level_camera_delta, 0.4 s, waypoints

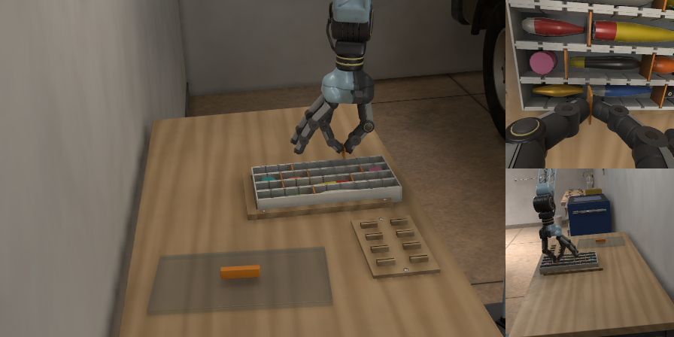R 161 640 1653, -9 100 0, -99 -9 -7, 0, tips 0 -11 176, 30 105 170, 0 10 178, -30 106 171. Camera 723, -3 38 92, 100 7 0

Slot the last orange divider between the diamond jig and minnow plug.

R502527500500500500501t500505498i500500500m500493497r500500500
